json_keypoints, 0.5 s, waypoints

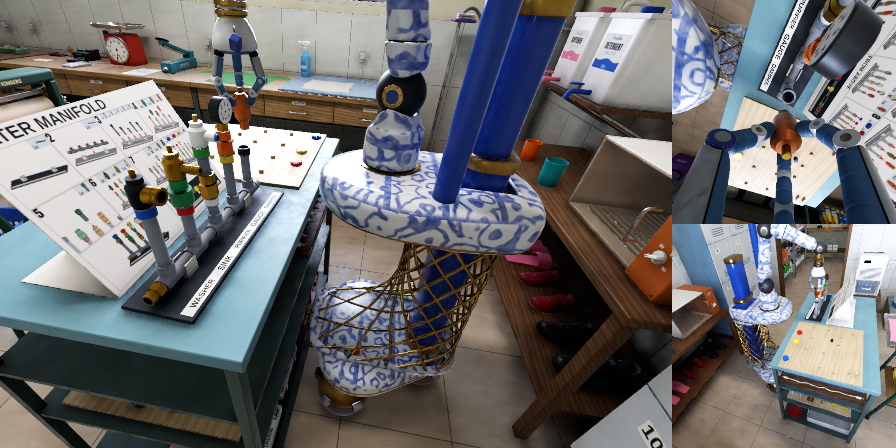R 406 78 1056, 0 -1 -100, 100 -8 0, 29, tips 0 -20 146, 20 12 146, -21 12 146. Base. Camera 99 754 1235, 9 -81 -58, -99 -16 6
{"arm": {"points": [406.3, 79.2, 1176.5, 381.7, 80.0, 1056.5, 430.7, 75.9, 1056.5], "thumb": [0.0, -19.9, 146.0], "index": [19.7, 12.1, 145.9], "middle": [-21.4, 12.4, 145.8]}, "base": [0.0, 0.0, 0.000]}

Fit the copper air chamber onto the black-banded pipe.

{"arm": {"points": [405.1, 100.7, 1160.3, 387.8, 101.7, 1040.3, 422.4, 98.8, 1040.4], "thumb": [0.0, 0.7, 135.2], "index": [-5.9, -3.1, 130.1], "middle": [3.6, -2.5, 130.9]}}
